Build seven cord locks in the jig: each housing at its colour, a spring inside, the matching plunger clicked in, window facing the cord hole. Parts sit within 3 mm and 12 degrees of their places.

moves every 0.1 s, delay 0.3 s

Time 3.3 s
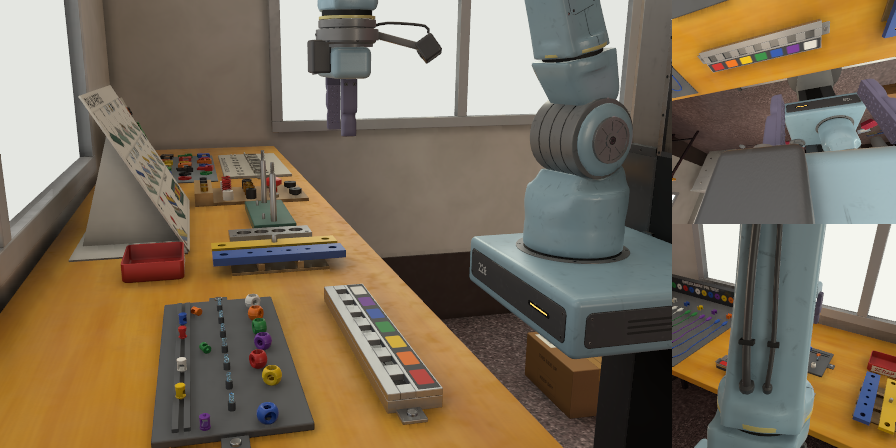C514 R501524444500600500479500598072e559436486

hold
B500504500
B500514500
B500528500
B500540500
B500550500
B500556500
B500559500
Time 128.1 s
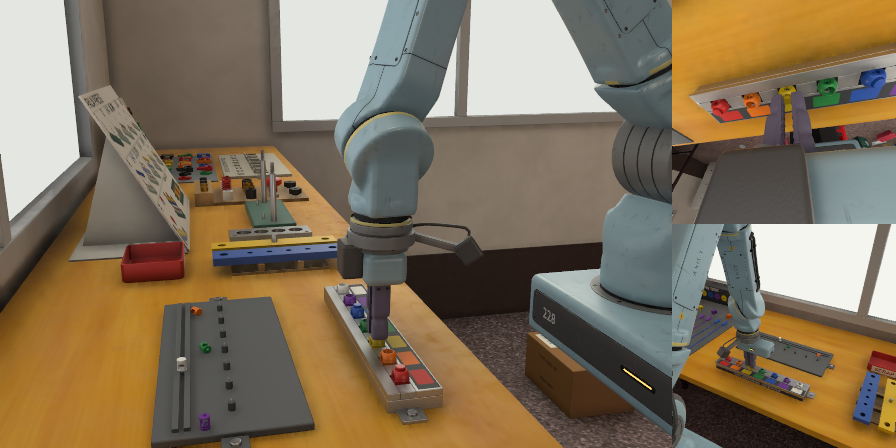C514 R508575417498600500480500598008e541451431

R500497500
R500497500
hold
hold
hold
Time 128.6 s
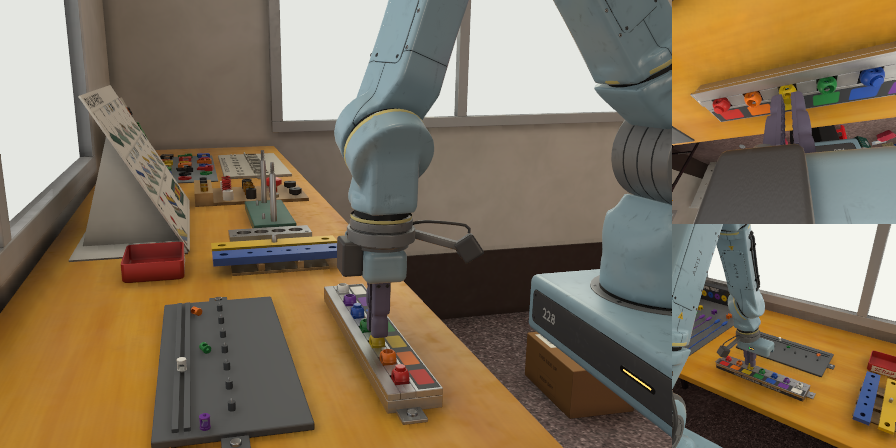C514 R508574417498600500480500598008e542450431

R500501500
R500502500500500500510
R500502500500500500507
hold
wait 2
R500497500
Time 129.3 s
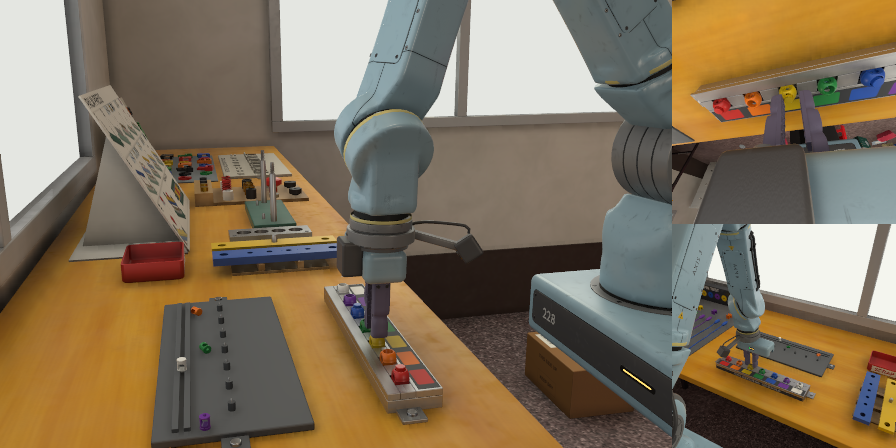C514 R508574417498600500480500598015e542451431

R500495500
R500497503500500499500
R499500506500500498500
R499504505
R500507502
R500509500
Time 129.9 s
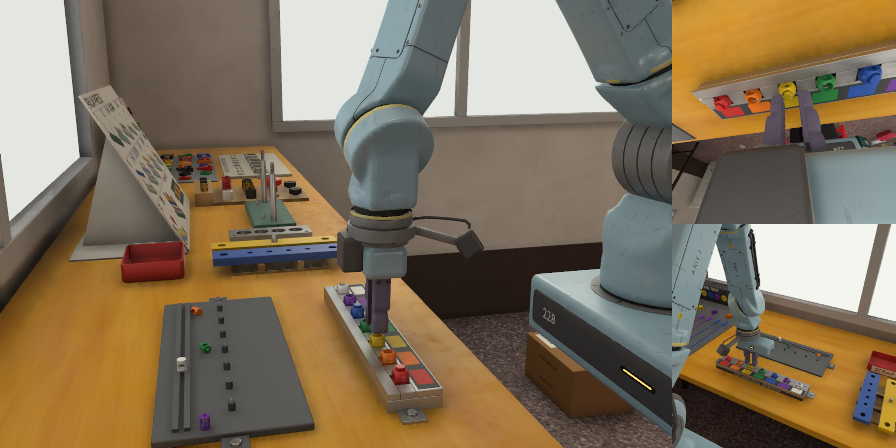C514 R508573418499600500480500598015e542450432

R500510501
R500503501
R500497500
R501497496
R502498493
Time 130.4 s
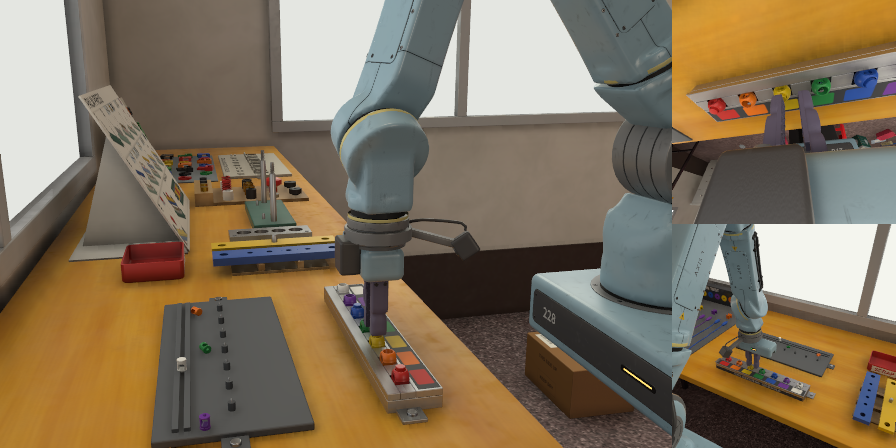C514 R507574418499600500480500598015e541451433

R501502495
R500504499
hold
R500501500
R500500500500500500485
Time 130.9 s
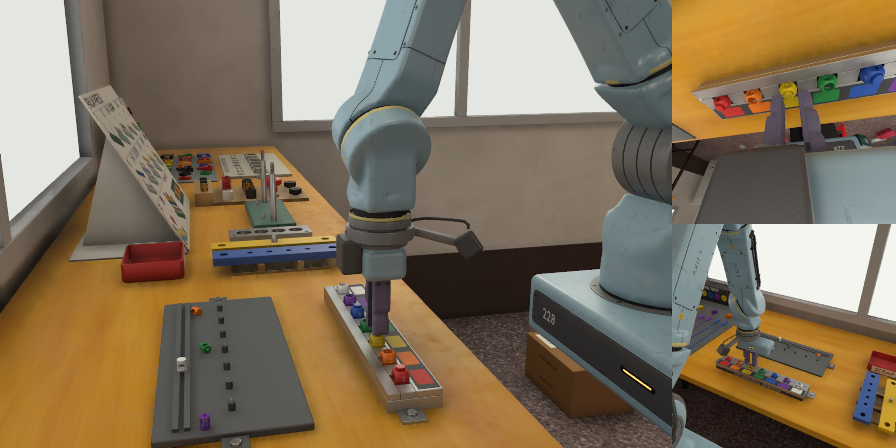C514 R508574417499600500480500598015e542451431

hold
hold
hold
hold
hold
